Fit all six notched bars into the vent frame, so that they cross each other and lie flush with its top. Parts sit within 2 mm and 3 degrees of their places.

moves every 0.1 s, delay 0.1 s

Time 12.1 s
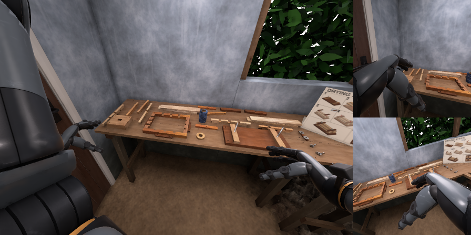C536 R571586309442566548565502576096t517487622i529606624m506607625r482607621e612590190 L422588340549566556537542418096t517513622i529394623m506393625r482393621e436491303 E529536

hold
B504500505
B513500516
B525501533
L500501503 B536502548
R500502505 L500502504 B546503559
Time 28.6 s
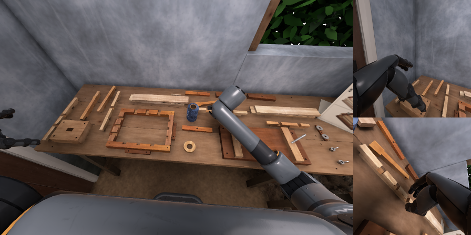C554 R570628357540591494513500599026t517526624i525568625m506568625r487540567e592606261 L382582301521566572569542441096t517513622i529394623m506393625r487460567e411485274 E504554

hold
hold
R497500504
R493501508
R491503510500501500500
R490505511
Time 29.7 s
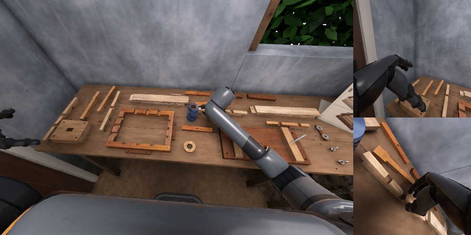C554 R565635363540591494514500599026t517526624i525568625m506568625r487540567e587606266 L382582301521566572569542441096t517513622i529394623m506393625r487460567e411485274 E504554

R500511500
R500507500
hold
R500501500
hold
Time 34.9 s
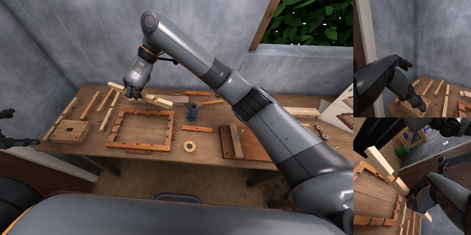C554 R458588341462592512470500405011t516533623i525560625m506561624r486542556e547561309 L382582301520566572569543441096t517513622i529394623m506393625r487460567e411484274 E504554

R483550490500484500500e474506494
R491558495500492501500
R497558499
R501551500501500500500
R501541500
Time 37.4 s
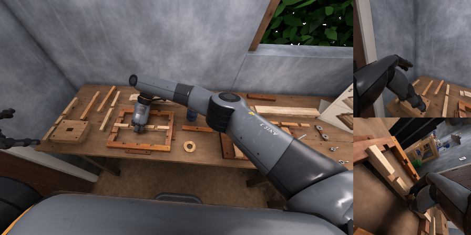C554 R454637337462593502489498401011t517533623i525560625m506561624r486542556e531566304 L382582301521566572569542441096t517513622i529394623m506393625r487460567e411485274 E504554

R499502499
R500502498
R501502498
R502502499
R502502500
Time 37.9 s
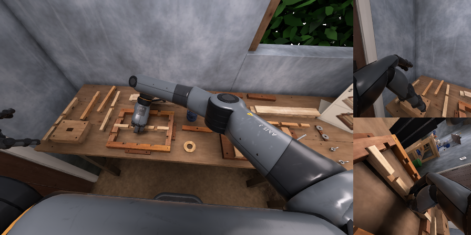C554 R454638337462593502489498401011t516533623i525560625m506560624r486542556e532567304 L382582301521566572569542441096t517513622i529394623m506393625r487460567e411485274 E504554

R501503501
R500504501
hold
hold
hold
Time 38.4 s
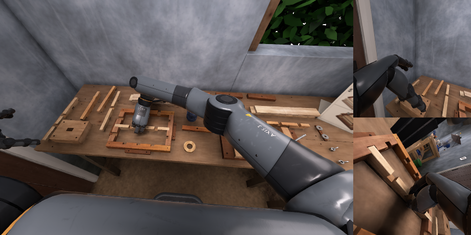C554 R454639337462593502489498401011t516533623i525560625m506561624r486542556e530567303 L382582301521566572569543441096t517513622i529394623m506393625r487460567e411485274 E504554

R500500500
hold
hold
hold
R500500500
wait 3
Rt503517495
R500501500t501508498i500495499m500496499
Rt499500500i500501500m500501500
R500502500500499499500t500499500
Rt500499500i500502500m500502500
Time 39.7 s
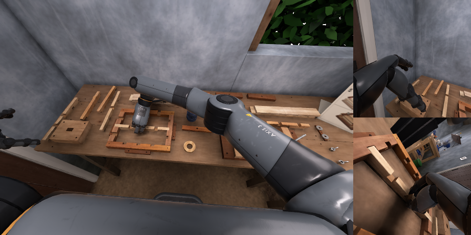C554 R454639337462593502489498401013t516532624i525561625m506562625r486542556e530567303 L382582301521566572569543441096t517513622i529394623m506393625r487460567e411485274 E504554

Rt501498500i500502500m500502500
Rt500497500i500503500m500503500
Rt500495500i501508500m500505500r500499504
R500498500t500496500i501509500r500499505
R500490500i501508500r500499505
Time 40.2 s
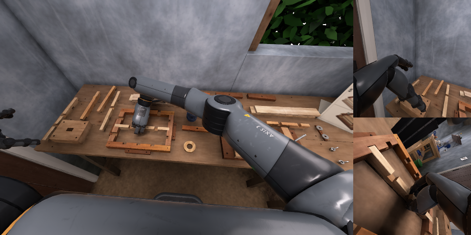C554 R454639337463593502490498401023t516527624i525566624m506566625r487542559e529567303 L382582301521566572569542441096t517513622i529394623m506393625r487460567e411485274 E504554

R501479500500501500500i500502500r500499506e514488509
R506468501500503501500i500498500r500499505e528483513
R514460503500506500500e538482514
R528459505500513500500r500500502e556481514
R541465507500519500500i500499500
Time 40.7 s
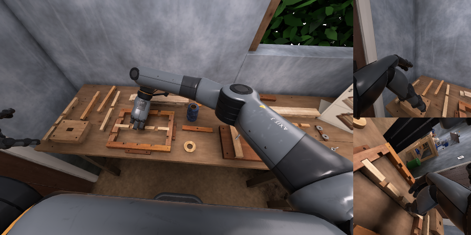C554 R458624338463593505483499402026t516526624i526569624m506568625r487540566e548559309 L382582301521566572569542441096t517513622i529394623m506393625r487460567e411485274 E504554

R551472509499523499500
R555479509498525499500e570486492
R557486509499526499500e567485485
R556490509499525499500e560485480
R556492509499526500500e557484474
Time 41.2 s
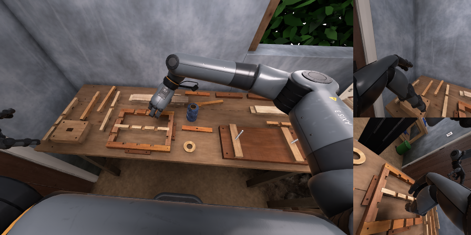C554 R483613342470594519445499417026t516525624i525568624m506568625r487540567e578552306 L382582301521566572569543441096t517513622i529394623m506393625r487460567e410485274 E504554

R557494508499526500500e551484470
R558497508498526499500
R558498508498527499500
R557498507499527499500
R557500506499526499500e531483462
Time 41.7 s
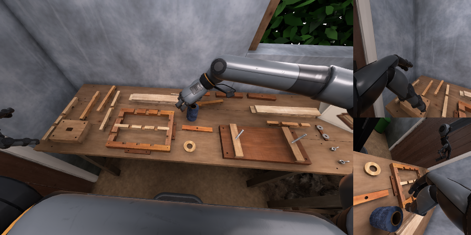C554 R518609348485594530409498459026t516525624i525568624m506568625r487540567e610542285 L382581301521566572569542441096t517513622i529394623m506393625r487460567e411484274 E504554

R558500506499527499500e526481462
R558500505499527500500e522484462
R558500503498527500500
R558500503498527500500
R557500502499527500500
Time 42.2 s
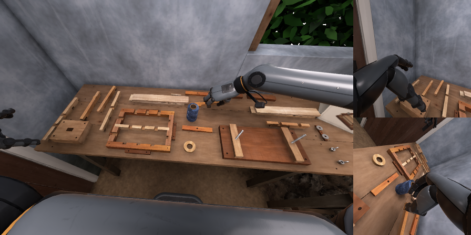C554 R550609350501595531400498509026t516525624i525568624m506568625r487540567e621534264 L382582301521566572569543441096t517513622i529394623m506393625r487460567e411485274 E504554

R558500501499527500500
R558500500499527500500
R558500499499527500500
R559500498498527500500
R559500498498527500500
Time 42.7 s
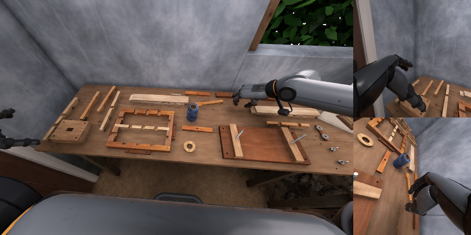C554 R583609349515596524418499557026t516525624i525568624m506568625r487540567e625530247 L382582301521566572569542441096t517513622i529394623m506393625r487460567e411485274 E504554

R558501497499527500500
R559502496500527500500
R558504496500527501500
R558505495499526501500
R558507495499526501500
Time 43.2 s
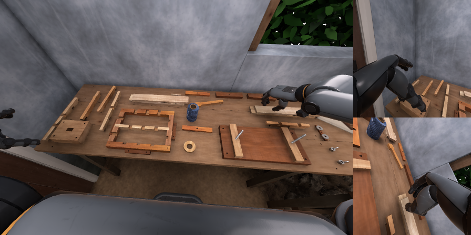C554 R615611347523597512456499590026t516525624i525568624m506568625r487540567e625528239 L382582301521566572569543441096t517513622i529394623m506393625r487460567e411485274 E504554

R558510494500527501500
R555515494500526501500
R552520494500524501500
R541525496500518501500
R528527497500513500500e502511513
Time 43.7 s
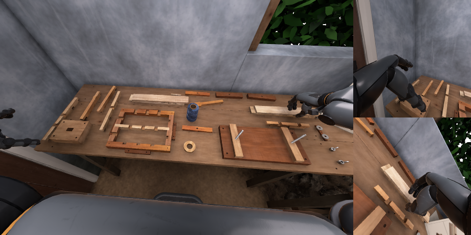C554 R645618343523597500502500600026t516525624i525568624m506568625r487540567e626531240 L382582301521566572569543441096t517513622i529394623m506393625r487460567e411485274 E504554

R515524498500507500500e501508511
R505516500500503500500
R501510500
R499505501
hold
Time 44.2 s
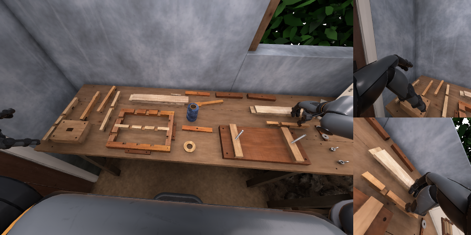C554 R651628342523597497512500599026t516525624i525568624m506568625r487540567e626534244 L382582301521566572569542441096t517513622i529394623m506393625r487460567e411485274 E504554

hold
hold
R502503496500500499500
R503507493500501499500
R503512493
R502515496
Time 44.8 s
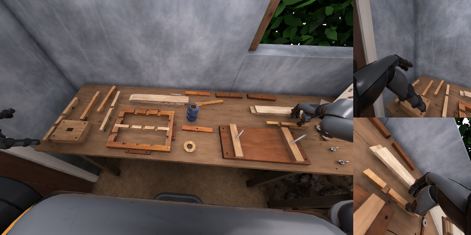C554 R652630340524597497512500599026t516525624i525568624m506568625r487540567e626535243 L382582301521566572569542441096t517513622i529394623m506393625r487460567e411485274 E504554

R501516499
R500514500
R500509500
R499504500
hold
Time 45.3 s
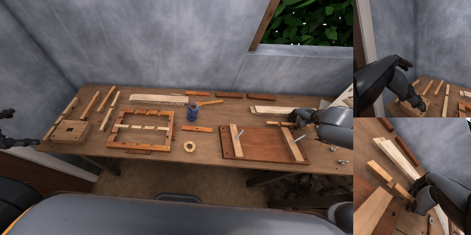C554 R652637339524597497512500599026t516525624i525568624m506568625r487540567e626538245 L382582301521566572569542441096t517513622i529394623m506393625r487460567e411485274 E504554

hold
R500500500t500503500i500498500m500497500
R500501499t500505500i500496500m500495500
Rt500505500i500496500m500495500
R500500500t500505500i500496500m500495500
Rt500505500i500496500m500495500
